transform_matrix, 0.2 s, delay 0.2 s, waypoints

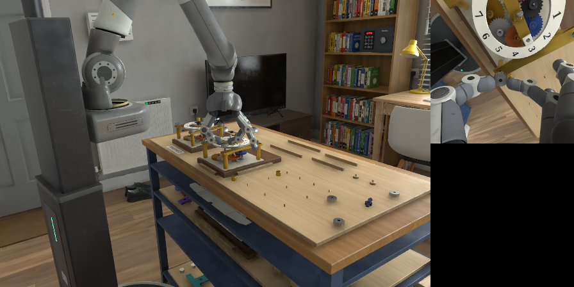R 357 -209 126, -1 0 -100, 72 -70 0, 17, tips 0 -24 159, 30 95 176, 0 17 161, -30 95 176. Base. Camera -375 -1000 461, 63 72 -30, 74 -67 -5
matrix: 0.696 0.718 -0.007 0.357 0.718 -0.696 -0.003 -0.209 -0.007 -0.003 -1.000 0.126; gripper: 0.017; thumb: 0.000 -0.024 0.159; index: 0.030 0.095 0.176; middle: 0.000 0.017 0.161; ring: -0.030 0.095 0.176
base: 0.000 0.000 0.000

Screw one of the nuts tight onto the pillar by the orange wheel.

matrix: 0.695 0.718 -0.019 0.357 0.718 -0.696 -0.025 -0.209 -0.031 0.004 -1.000 0.118; gripper: 0.003; thumb: 0.000 -0.014 0.154; middle: 0.000 0.001 0.152
